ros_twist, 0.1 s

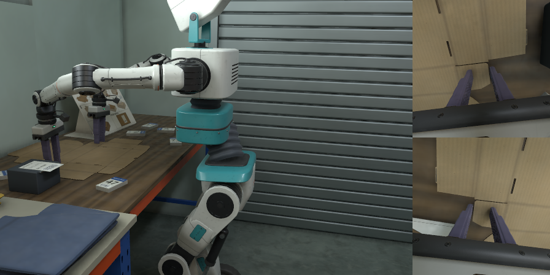R 598 -188 15, 0 9 -100, 0 100 9, 41. L 597 178 15, 0 -9 -100, 0 100 -9, 41. Base. Camera -255 1376 483, 20 -95 -25, -98 -21 3

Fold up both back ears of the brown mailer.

right_twist: {linear: {x: -0.010, y: -0.002, z: 0.000}, angular: {x: 0.00, y: 0.00, z: 0.00}}
right_gripper: {position: 0.040}
left_twist: {linear: {x: -0.005, y: -0.011, z: 0.009}, angular: {x: 0.00, y: 0.00, z: 0.00}}
left_gripper: {position: 0.040}
cmd_vel: {linear: {x: 0.000, y: 0.000}, angular: {z: 0.00}}
